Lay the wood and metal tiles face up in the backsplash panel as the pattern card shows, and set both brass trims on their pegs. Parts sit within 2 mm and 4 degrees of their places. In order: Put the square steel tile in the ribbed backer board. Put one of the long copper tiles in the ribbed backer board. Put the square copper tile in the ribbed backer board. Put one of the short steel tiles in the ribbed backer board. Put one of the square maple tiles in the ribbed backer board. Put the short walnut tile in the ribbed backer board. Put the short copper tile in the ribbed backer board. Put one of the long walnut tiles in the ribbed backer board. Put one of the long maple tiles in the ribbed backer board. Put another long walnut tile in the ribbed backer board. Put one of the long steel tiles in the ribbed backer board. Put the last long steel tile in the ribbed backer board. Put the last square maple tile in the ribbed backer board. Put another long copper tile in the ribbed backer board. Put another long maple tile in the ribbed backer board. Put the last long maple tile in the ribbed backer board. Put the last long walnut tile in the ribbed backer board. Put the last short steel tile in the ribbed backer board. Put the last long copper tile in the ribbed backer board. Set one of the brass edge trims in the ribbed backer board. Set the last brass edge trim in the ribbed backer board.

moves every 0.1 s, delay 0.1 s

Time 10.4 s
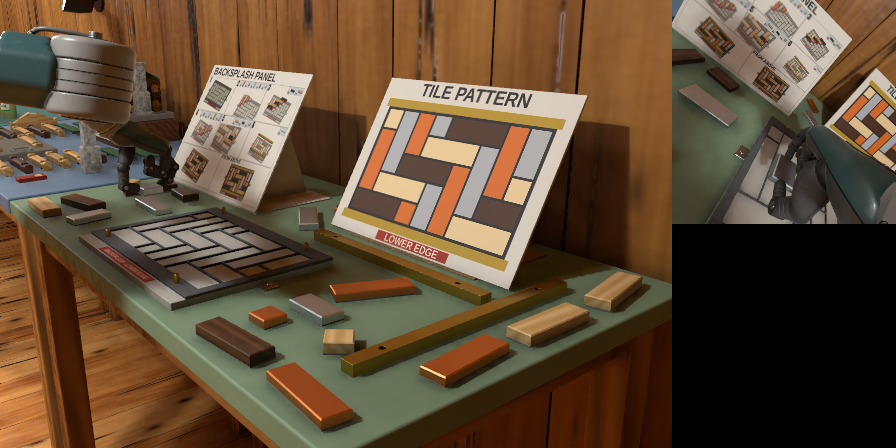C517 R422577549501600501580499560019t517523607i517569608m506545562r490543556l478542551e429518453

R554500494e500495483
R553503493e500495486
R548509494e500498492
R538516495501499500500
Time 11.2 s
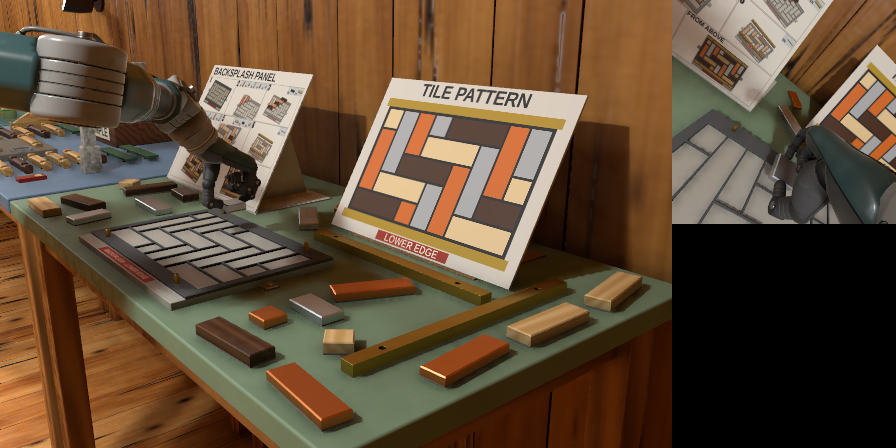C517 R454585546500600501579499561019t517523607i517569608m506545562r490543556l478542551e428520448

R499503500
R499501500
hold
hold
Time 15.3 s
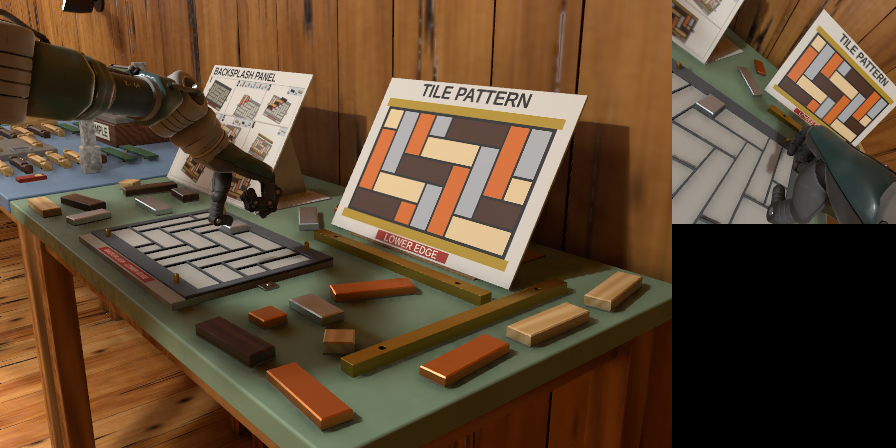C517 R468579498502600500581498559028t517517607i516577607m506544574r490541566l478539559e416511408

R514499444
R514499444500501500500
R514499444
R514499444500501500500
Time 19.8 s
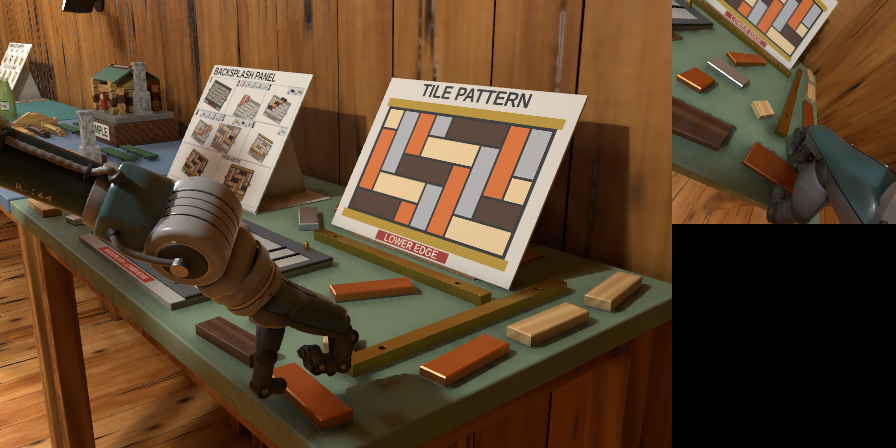C517 R493595408502600501584498555028t517517607i516577607m506544574r490540566l478539559e398512388

R499503501
R499501501
hold
hold
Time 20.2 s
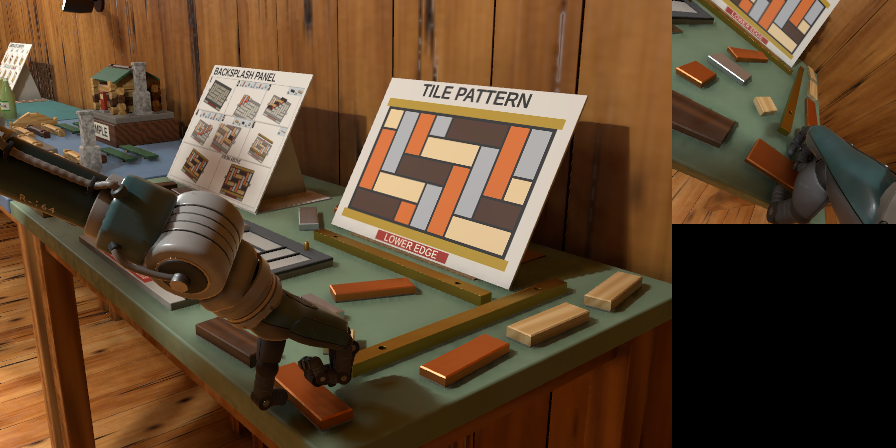C517 R493597408503600501584497555028t517517607i516577607m506544574r490540566l478539559e399512389

Rt500504499i500497500
Rt500506499i500495500
Rt500505500
Ri500495500
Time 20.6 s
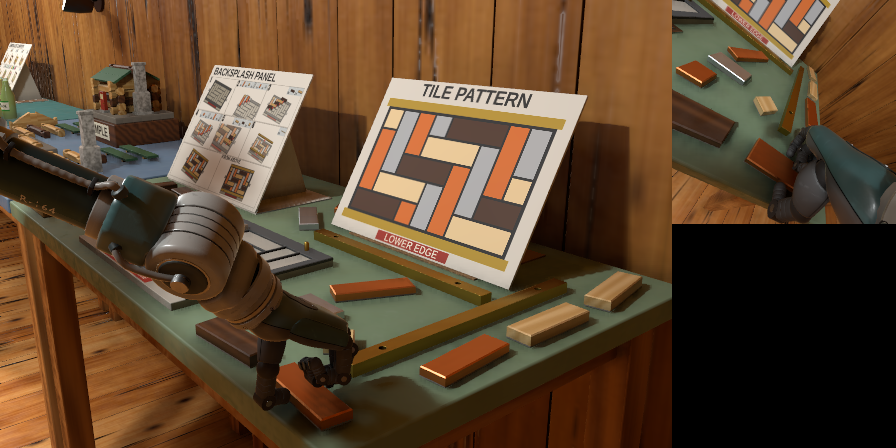C517 R493597408503600501584497555021t517522606i517573607m506544574r490540566l478539559e399512389

Ri500495500
Rt500499500i500498500
R498499501t500501499i501497499r500500499
Rt500507498i501493497m500500497r500500497l501500497
Rt501511497i502489495
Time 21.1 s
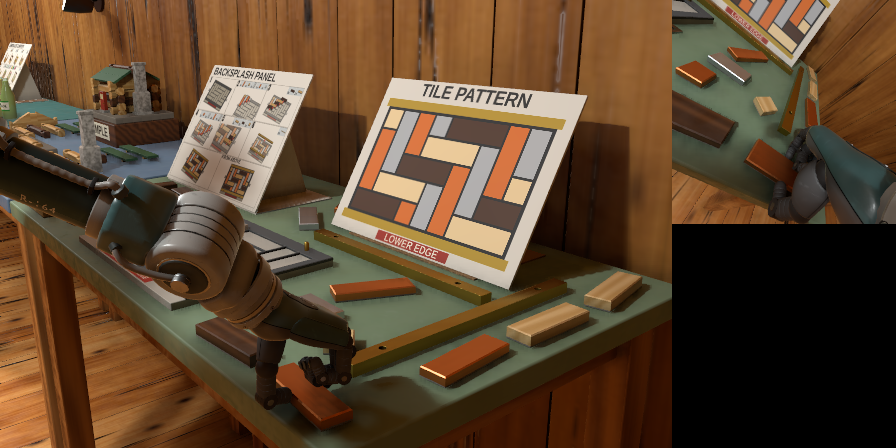C517 R493597408503600501584497555019t516522606i517569607m506544573r490540565l478539559e399512389

Rm500500497r500500497
Rt501513496i502487495m500500497r500500497l501501498
Rm500500497l501501498
Rm500500497r500500497l500501498
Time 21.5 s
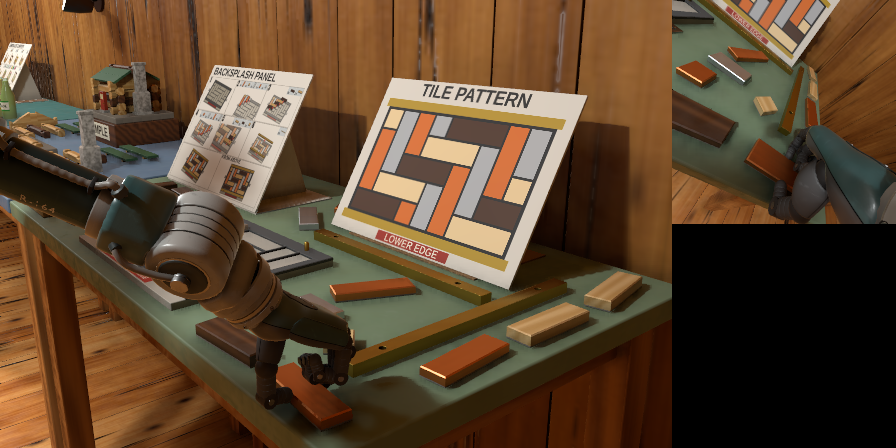C517 R493597408502600501584498555019t516523606i517569608m506544569r490540561l479540555e399512389

R498497501m500500497l500500498
R498489501m500500497r500501497l500500498
R498478502500499500500
R496465506500493500500m500500497l500501498
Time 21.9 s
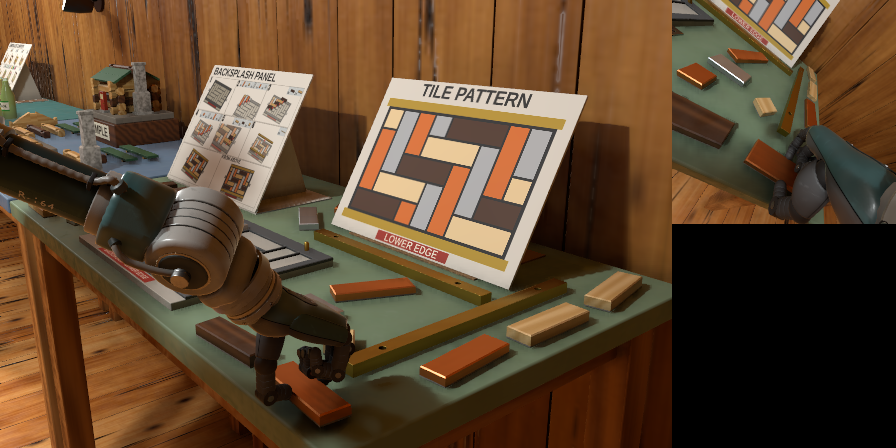C517 R493593408502600501583498555019t516523607i517569608m506544565r490541558l479540553e398511388

R493458512500487500500m500501498r499501498
R488459523500483500500
R483467534500481500500
R478479543500480500500m500500499r500502499l500501499
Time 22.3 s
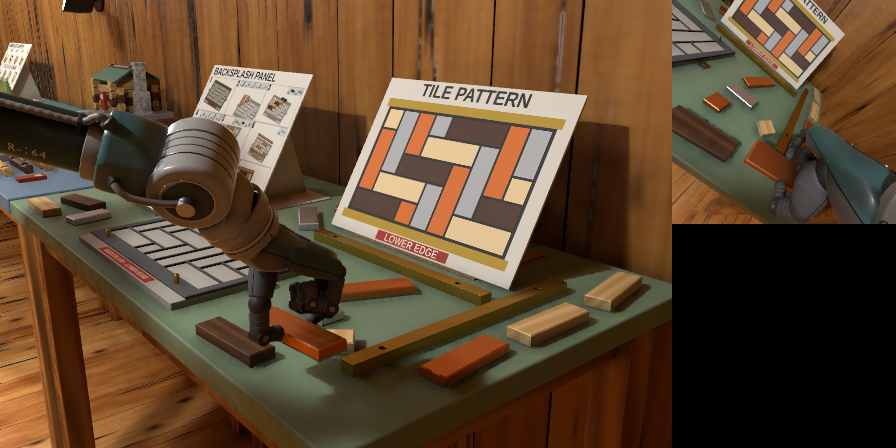C517 R489578416502600501570498572019t516523607i517569608m506545563r490542556l478541551e394507385

R477489547500480500500
R476496549500480501500
R475499550500480501500
R475500550500481500500
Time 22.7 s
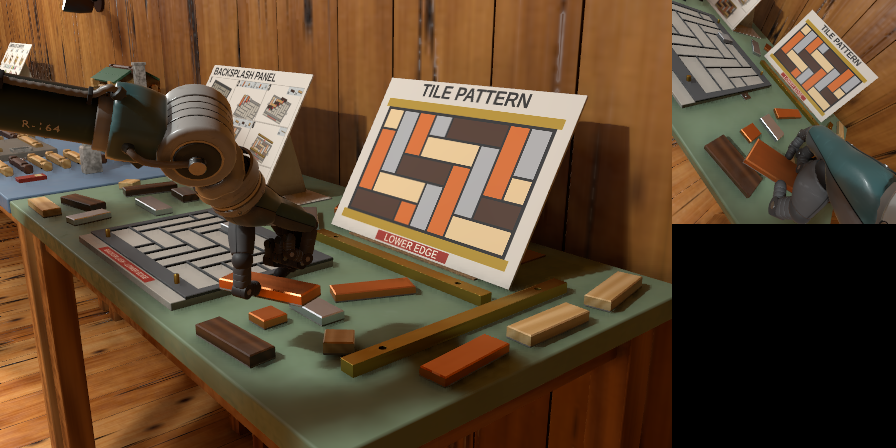C517 R481576433502600501550498587019t516523607i517569608m506545562r490543556l478542550e394507385

R475499550500481500500
R475499549500480500500
R475499549500480501500e515503511
R475499550500480501500e517501514
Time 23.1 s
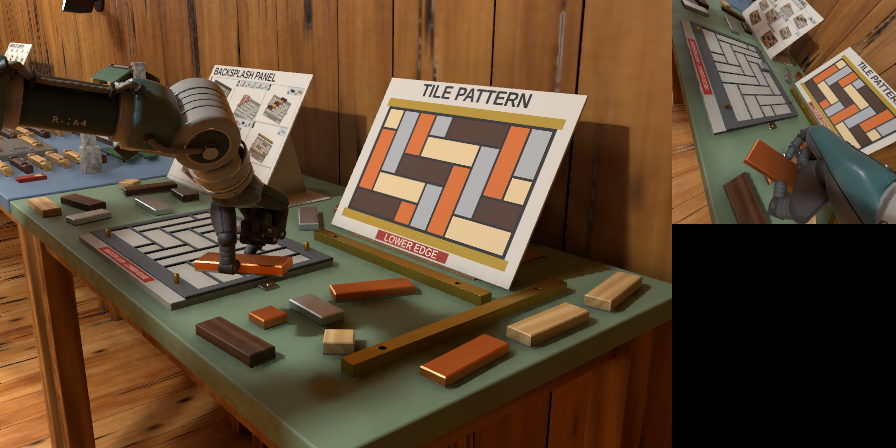C517 R470576455501600501521499598019t517523607i517569608m506545562r490543556l478542550e399509389

R476498550500480500500e519504517
R475499549500481500500e519506518
R475499549500481500500
R475499549500481500500
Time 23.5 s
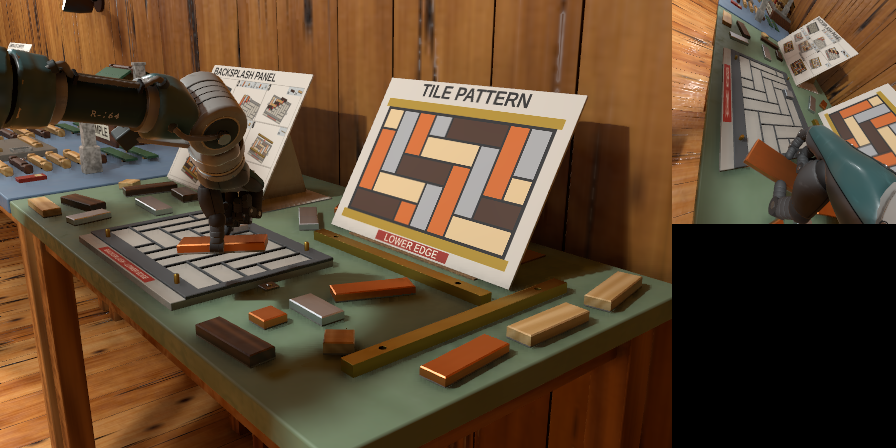C517 R460576475501600501494499600019t517523607i517569608m506545562r490543556l478542550e406510395

R475499549500480500500
R475499549500480500500
R476500549500480500500
R476503549500481500500e523506536
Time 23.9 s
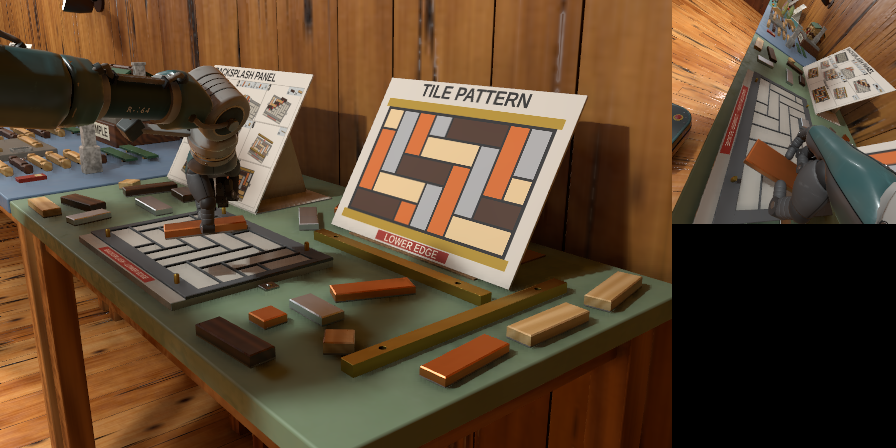C517 R450576494500600501466499594019t517523607i517569608m506545562r490543556l478542550e415514407

R477508547500481500500e521506537
R480515538500483500500
R485521527500485500500
R492521515500490500500
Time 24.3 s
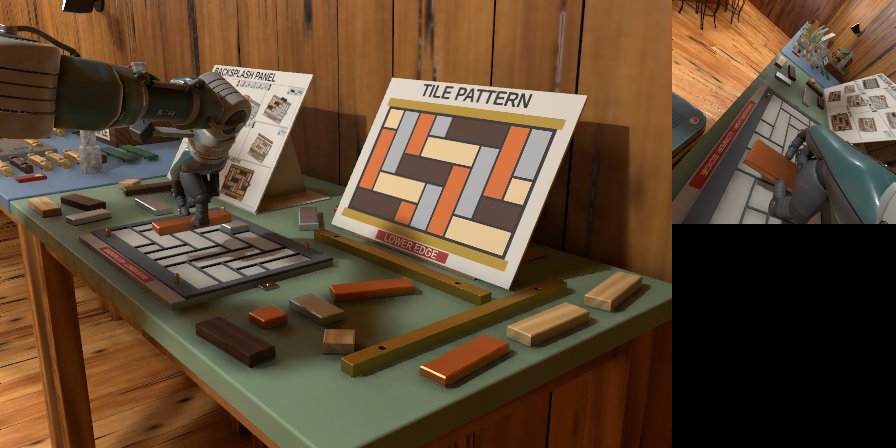C517 R443582510500600501444499583019t517523607i517569608m506545562r490543556l478542550e422517421

R496516507501493500500
R498510502501496500500
R498505500
R498502500
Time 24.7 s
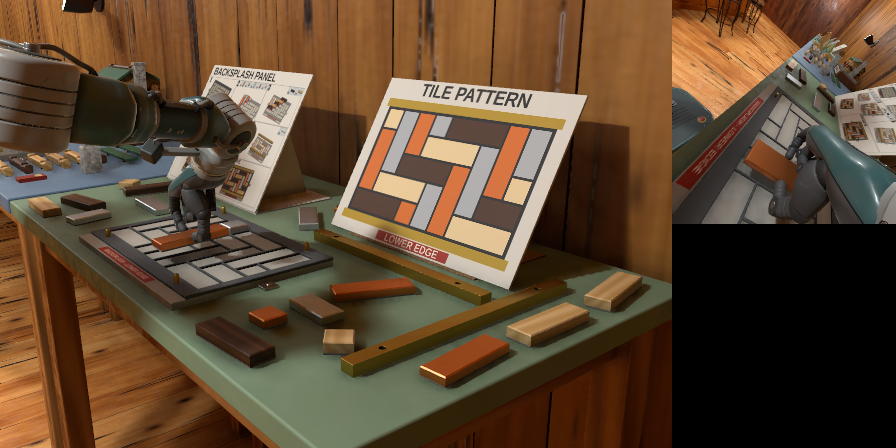C517 R442588512499600502438498579019t517523607i517569608m506545562r490543556l478542550e423520424

hold
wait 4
R500499500
hold
hold
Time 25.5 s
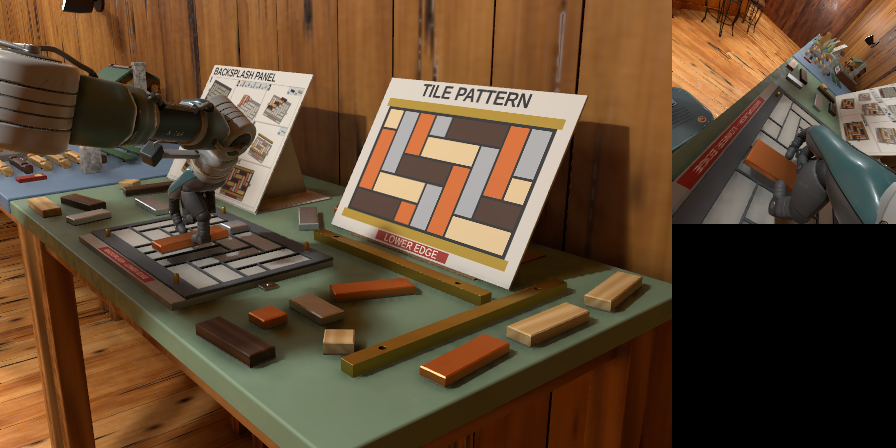C517 R442588512499600502439498579019t517523607i517569608m506545562r490543556l478542550e423521424

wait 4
R498503500499500501500
R498507500498500503500
R499510500
R499510500499500501500
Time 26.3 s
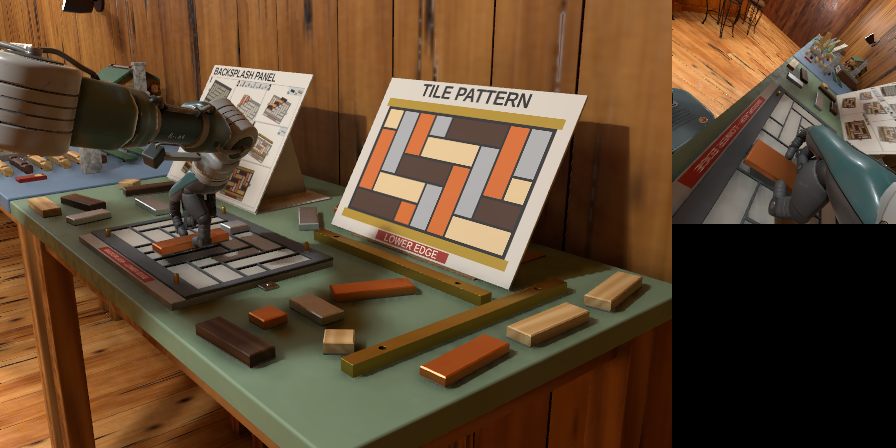C517 R442590511497600500439498579019t517523607i517569608m506545562r490543556l478542550e423522426

R499508500
R498506500
R499503501
R499502501t501510496i501490496
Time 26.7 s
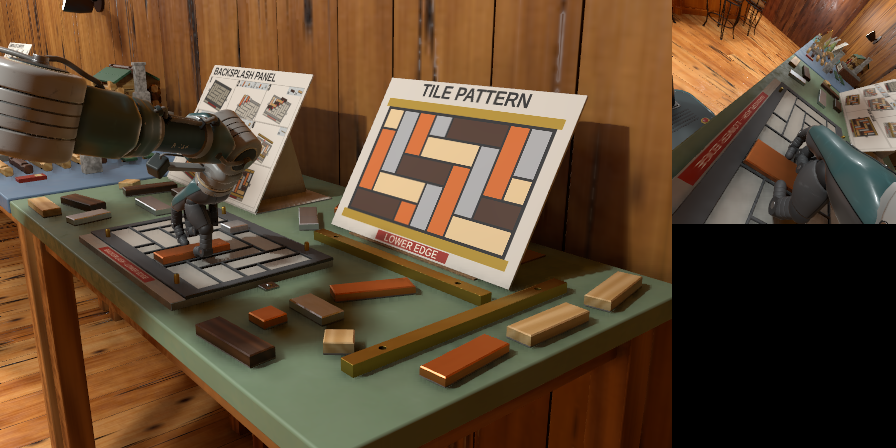C517 R442593511496600499439498579019t517523607i517569608m506545562r490543556l478542550e423523426

Rt500503499i500497499
Rt500499500i500501500
Rt500498500
R498501500t500497500i500502500
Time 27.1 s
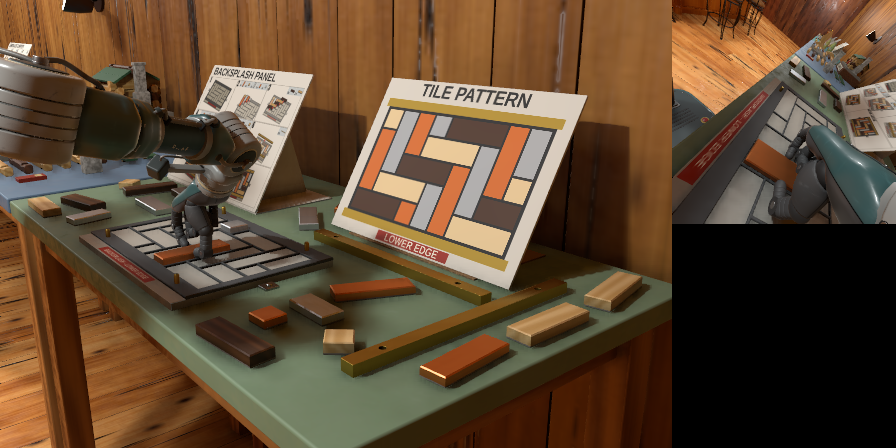C517 R442594512496600500439498579021t517522607i517570608m506545562r490543556l478542550e423523427

Rt499497500i499503500
Rt498496500i499504500
Rt500498500m500499503r500498502l500499502
Ri500502500m500499506r500499504l500499503
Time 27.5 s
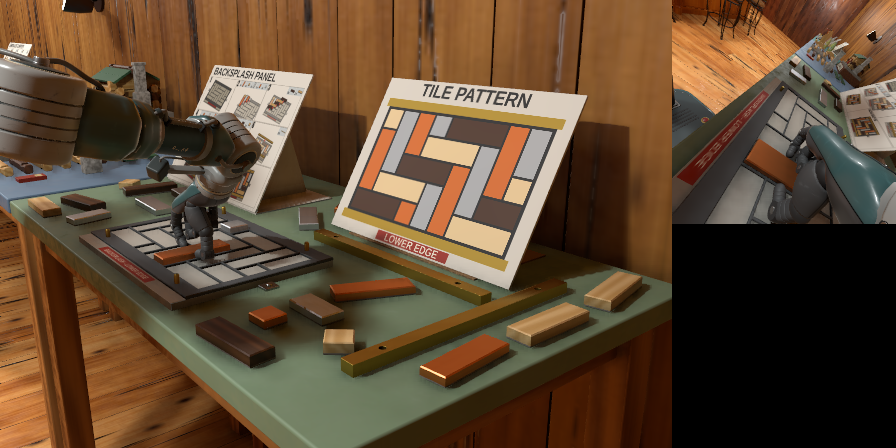C517 R442594512496600499439498579027t515518607i516574608m506545563r490543556l478542551e423523426

Rt501501500m500500507r500498507l501498506
Rm500500506l501499503
Rm500500506r500500504l500500502
Rr500500502l500500502
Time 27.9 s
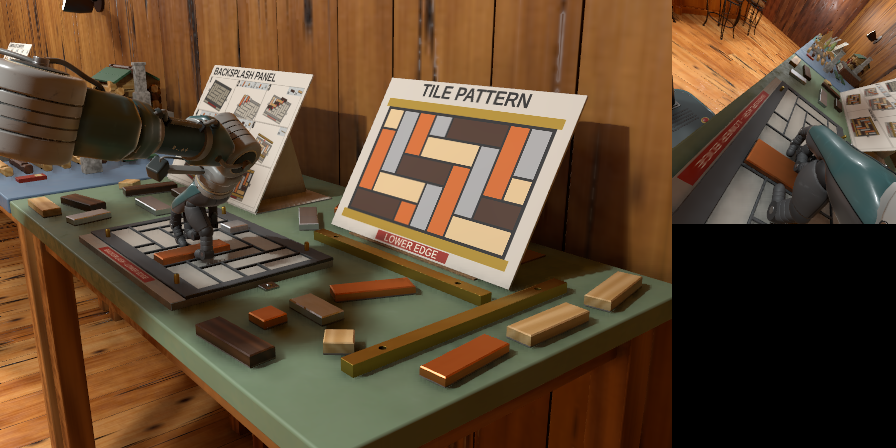C517 R442594512496600499439498579026t516518607i516575608m506544571r490541563l478540556e423523426

R499498500r500500502
R499490500m500500501r500500502
R500480499t500499500i500501500r500500502l500500502e501490497
R504471492r500499501e500485492
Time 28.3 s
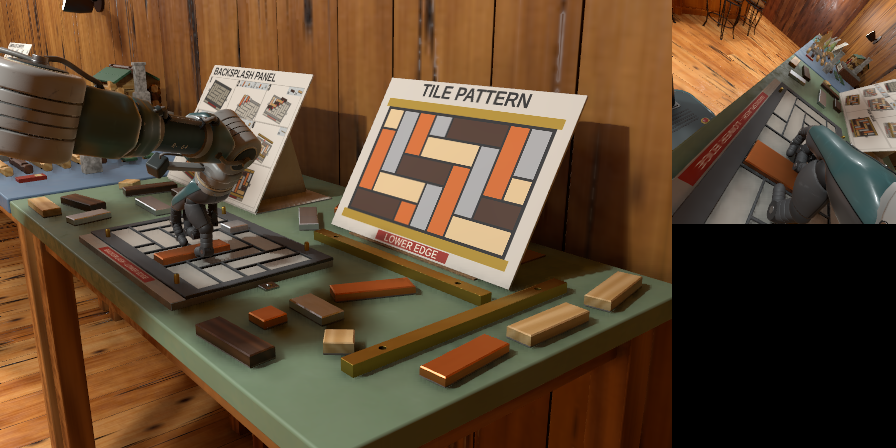C517 R442590511496600499439498579026t516518607i516575608m506544574r490541565l478540558e423522426

R509468482500499500500r500499501
R517474469l501499501
R523483460501499500500
R527492456
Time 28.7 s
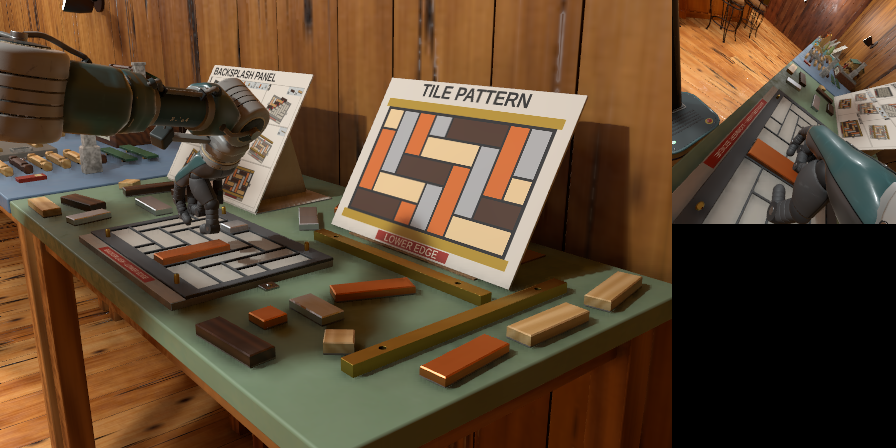C517 R449580500497600500438498578027t517518607i516576608m506544574r490540566l479539560e421517419

R527497455500499499500e495496488
R527499455500499499500e496497491
R527499455e497498494
R527499455500499500500e499498498
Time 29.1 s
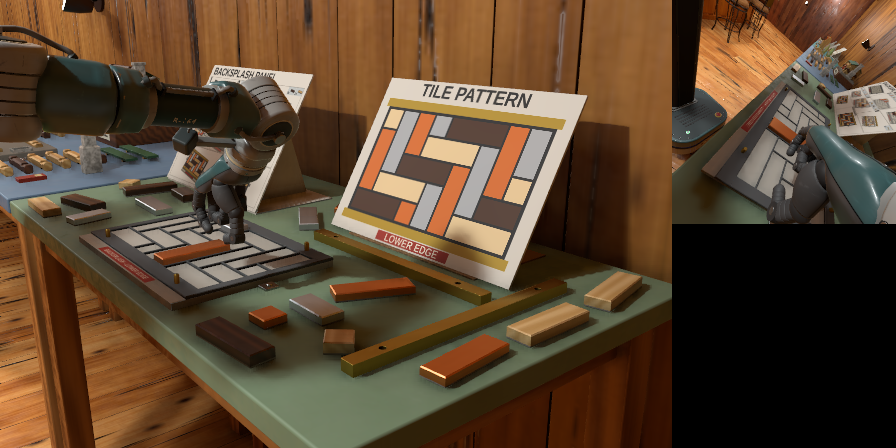C517 R461580482497600501437497578027t517518607i516576608m506544574r490540566l479539560e419516414

R527499454500499499500
R527501455
R525505456500499499500
R521511463
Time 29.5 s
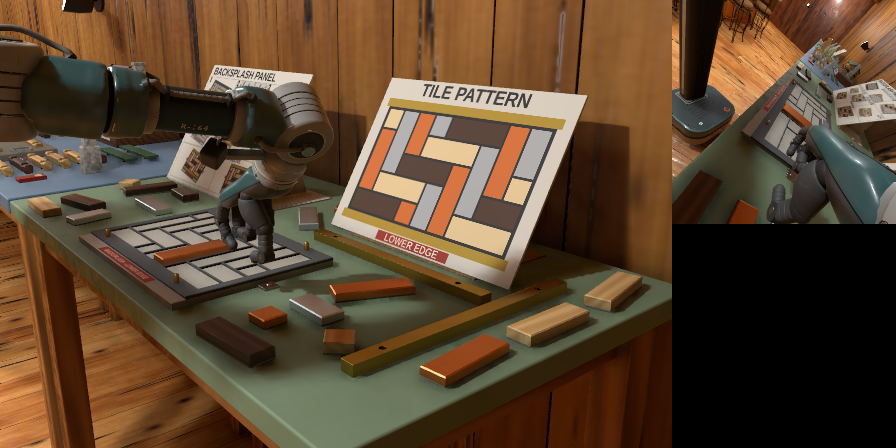C517 R473580463498600502436497577027t517518607i516576608m506544574r490540566l479539560e419516415

R516517472
R509518484
R504516492
R500510497
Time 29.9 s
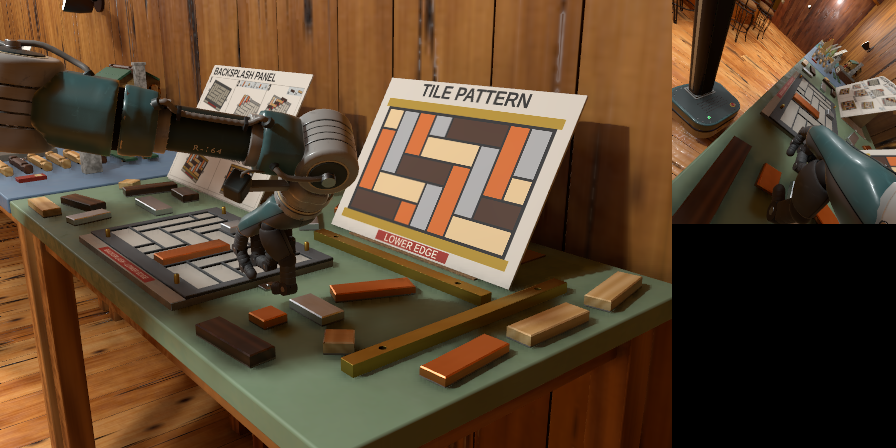C517 R478587455497600502436497577027t517518607i516576608m506544574r490540566l479539560e421520420

R499505500
R498502501
hold
hold
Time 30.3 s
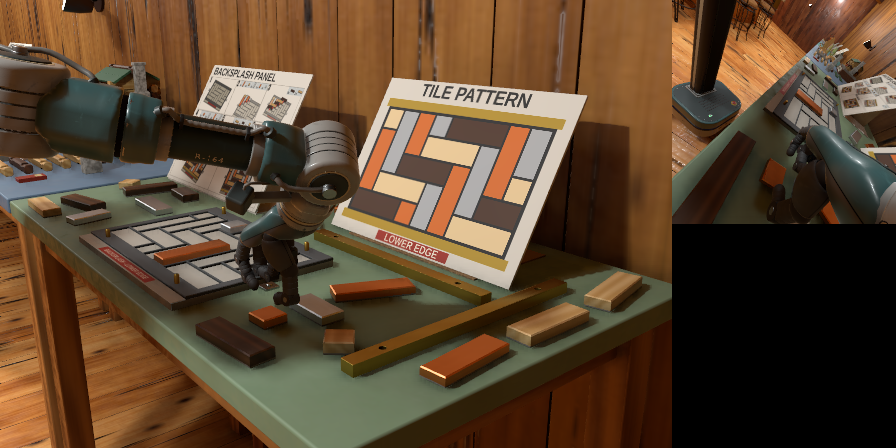C517 R478589455498600502436497577027t517518607i516576608m506544574r490540566l479539560e421521421

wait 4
R497498500
hold
hold
R498499501
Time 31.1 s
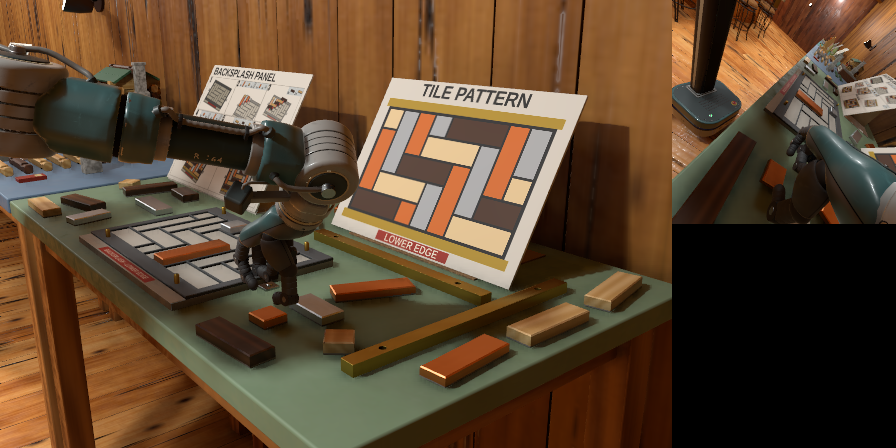C517 R478589455498600502436497577027t517518607i516576608m506544574r490540566l479539560e421520421

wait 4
R498505501500499500500
R498512501500498500500
R497516501
R498514501
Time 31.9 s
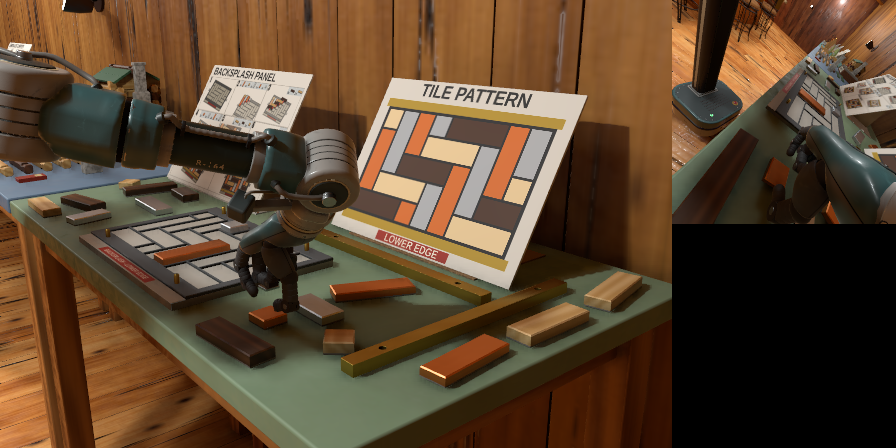C517 R478593455497600502434497575027t517518607i516576608m506544574r490540566l479539560e422523423

R497511501
R498507500
R498503500
hold
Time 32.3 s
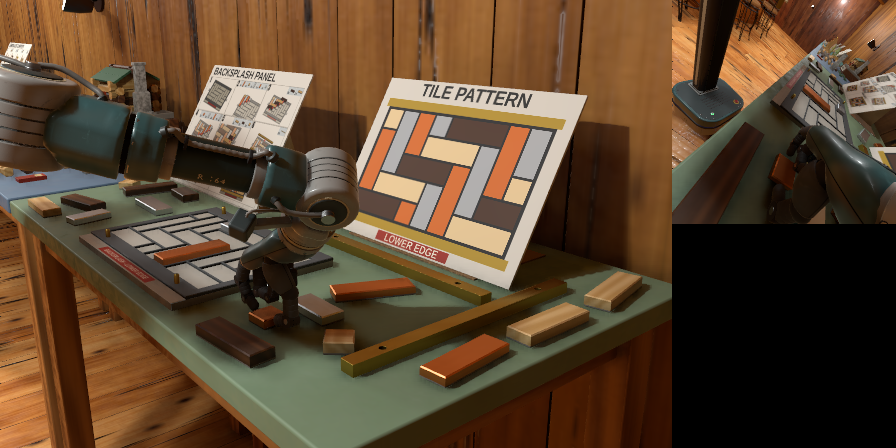C517 R478597455497600502435497576027t517518607i516576608m506544574r490540566l479539560e422525425

R497500501
Rt500503500i500497500
Rt500505500i500495500
Ri500495500
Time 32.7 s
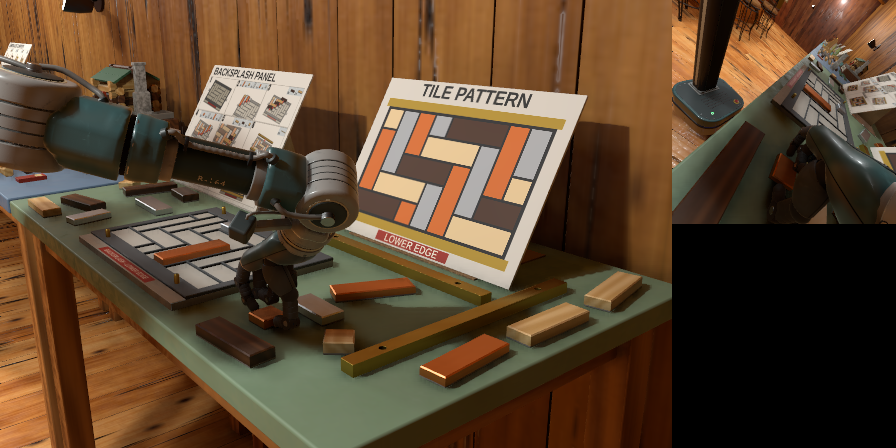C517 R478597455498600502434497575023t517520607i516573608m506544574r490540566l479539560e422525425

Ri500495500
Ri500495500
Rt500499499i501498499
Rt500505498i501494497m500500498r500500497l500500498
Rt501510496i502490495m500500497
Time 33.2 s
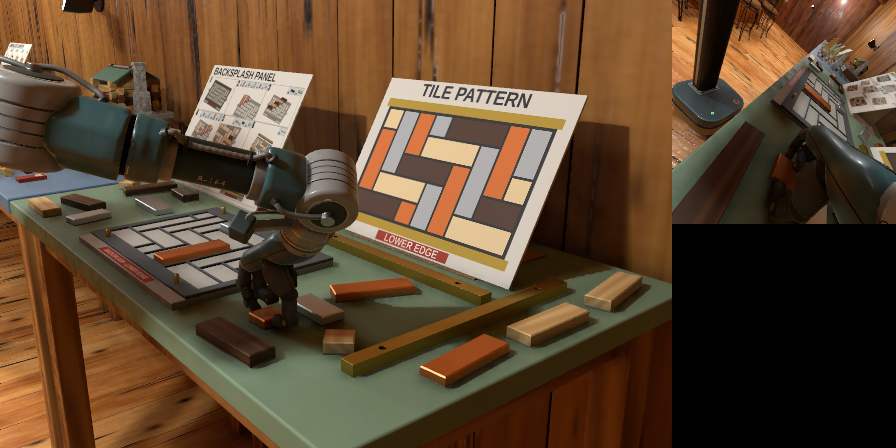C517 R478597455498600502434497575021t516521607i517569608m506544574r490540566l479539560e422525425

Rt501511497m500500497r500500497l501500497
Rt501513496i502488495m500500497r500500497
Rm500500497r500500497l501501497
Rm500500497r500500497
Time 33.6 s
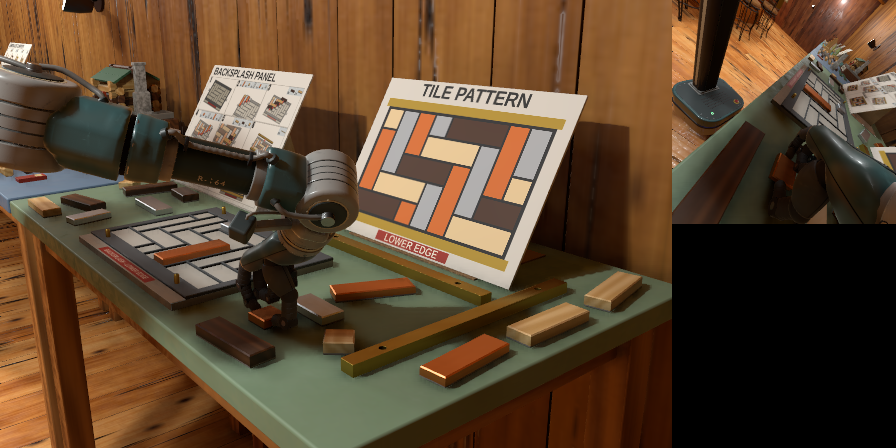C517 R478597455498600502434497575019t517522607i517569607m506544570r490540562l479539556e422525425

Rm500500497r500500497l500500498
R498497500i502487495m500500497r500500497l500500498
R498489501e500493500
R497478502m500500497r500501498l500501498e500487494
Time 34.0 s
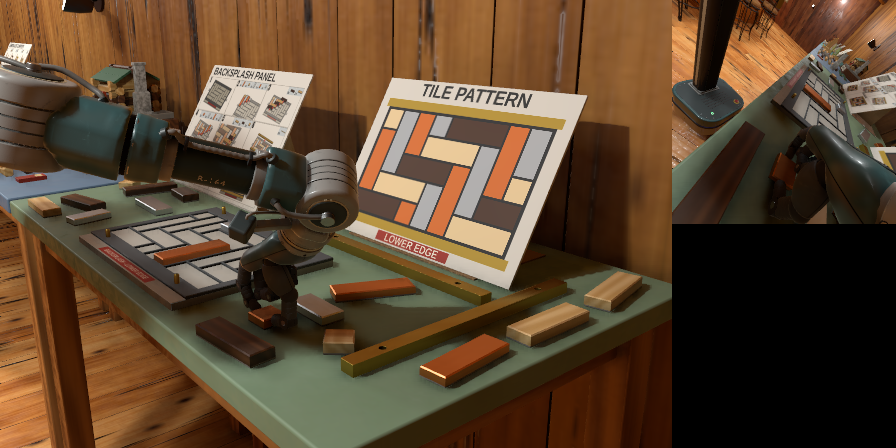C517 R478597455497600502434497575019t517523607i517569607m506544566r490540559l479540553e422524424

R494466505
R490459510
R481461520m500501498r499501499l500501499
R473469531500501500500
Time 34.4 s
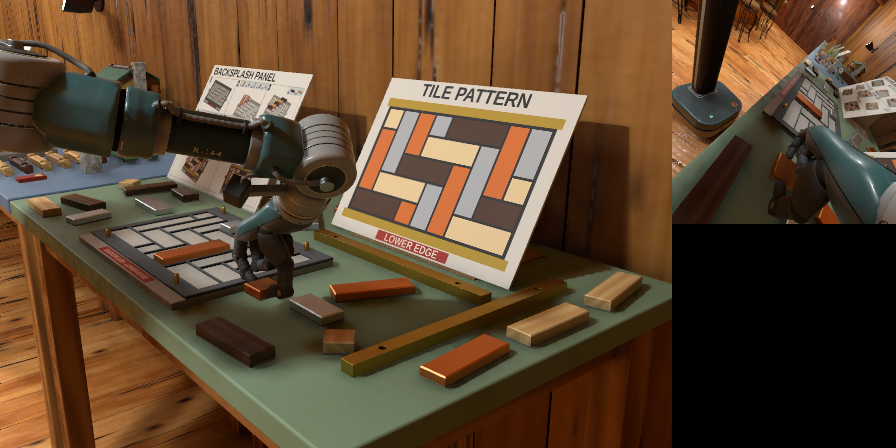C517 R476583458498600502434498575019t517523607i517569608m506544564r491541557l479541552e420516416

R466482539
R464491542500501500500r500502499e495494489
R463498543
R463499544501501500500
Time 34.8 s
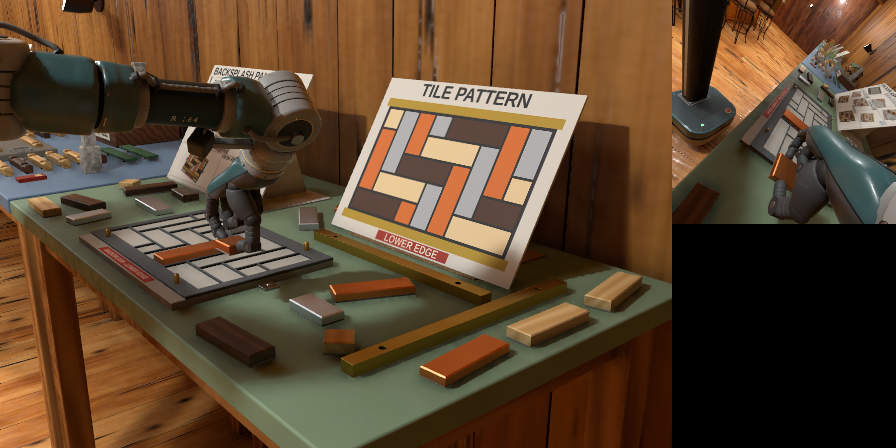C517 R463577473499600501435499576019t517523607i517569608m506545562r490542556l478542551e417514410

R463500544
R463500543500501500500
R463500543500501500500e504500507
R463499543
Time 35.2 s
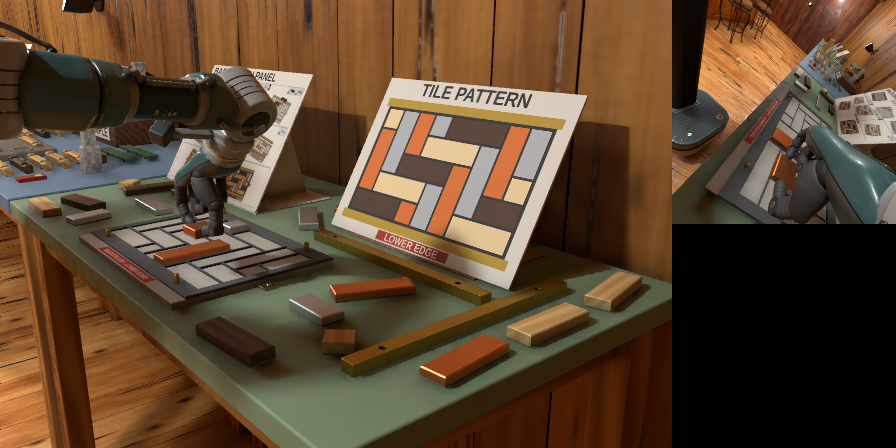C517 R448577490499600500436499577019t517523607i517569608m506545562r490543556l478542551e417515411

R463499543501501500500
R463500543
R463503543500501500500
R465507541500501500500e510503522
